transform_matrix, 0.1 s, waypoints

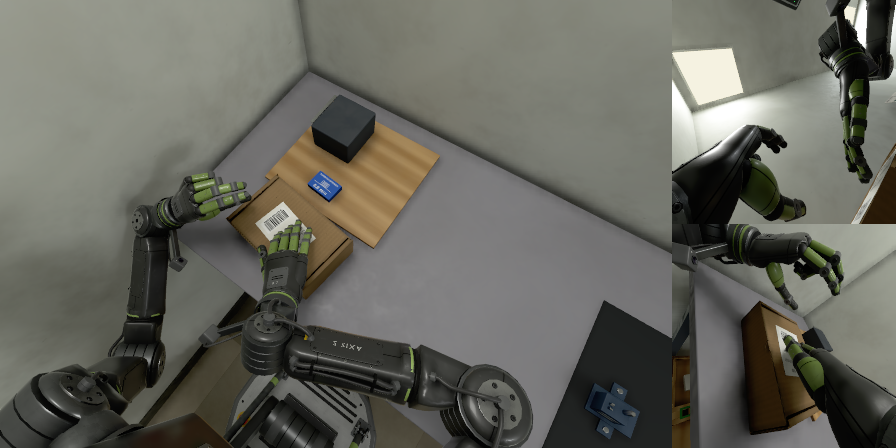R 361 165 70, 23 -2 -97, 71 68 16, 18, tips 56 104 74, 26 132 107, 5 142 113, -17 145 97, -40 123 85. L 419 310 172, 82 -57 -11, 14 37 -92, 77, tips 15 -1 124, 24 -93 126, 6 -93 125, -10 -40 66, -21 -39 60. Base. Camera 302 -23 710, 29 26 -92, 57 -82 -5
right matrix: -0.662 0.712 0.234 0.361 0.729 0.684 -0.022 0.165 -0.176 0.156 -0.972 0.070; gripper: 0.018; thumb: 0.056 0.104 0.074; index: 0.026 0.132 0.107; middle: 0.005 0.142 0.113; ring: -0.017 0.145 0.097; little: -0.040 0.123 0.085
left matrix: -0.562 0.136 0.816 0.419 -0.734 0.371 -0.568 0.310 -0.380 -0.919 -0.109 0.172; gripper: 0.077; thumb: 0.015 -0.001 0.124; index: 0.024 -0.093 0.126; middle: 0.006 -0.093 0.125; ring: -0.010 -0.040 0.066; little: -0.021 -0.039 0.060
base: 0.000 0.000 0.000

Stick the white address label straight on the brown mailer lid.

right matrix: -0.651 0.722 0.235 0.363 0.738 0.674 -0.026 0.179 -0.177 0.157 -0.972 0.067; gripper: 0.028; thumb: 0.056 0.105 0.074; index: 0.027 0.142 0.098; middle: 0.005 0.152 0.103; ring: -0.018 0.144 0.098; little: -0.041 0.123 0.085
left matrix: -0.562 0.137 0.816 0.418 -0.734 0.371 -0.568 0.310 -0.380 -0.919 -0.108 0.172; gripper: 0.080; thumb: 0.015 0.001 0.124; index: 0.024 -0.094 0.126; middle: 0.006 -0.094 0.125
base: 0.000 0.001 -0.001
